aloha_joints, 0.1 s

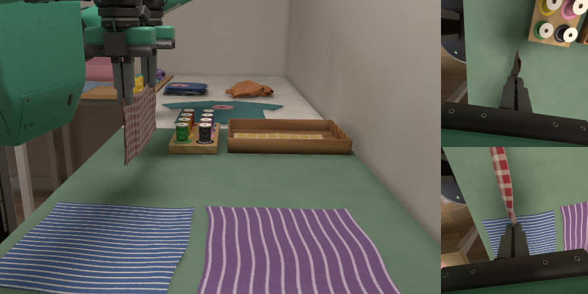R joints 110 47 -87 133 -68 93 -9, 380 -161 188, 1 1 -100, 99 10 1, 3. L joints 118 26 -93 127 116 -82 15, 358 37 188, -1 0 -100, 99 11 -1, 3. Torso joints 487. Base. Camera 664 -848 321, -15 94 -29, 99 16 1
[2.060, 0.446, -1.630, 2.221, 2.020, -1.428, 0.270, 0.02, 1.924, 0.820, -1.517, 2.324, -1.189, 1.625, -0.149, 0.02, 0.487, 0.000, 0.000, 0.000]

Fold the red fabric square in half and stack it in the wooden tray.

[2.050, 0.485, -1.610, 2.158, 2.050, -1.496, 0.124, 0.04, 1.947, 0.773, -1.506, 2.257, -1.145, 1.646, -0.100, 0.04, 0.487, 0.000, 0.000, 0.000]
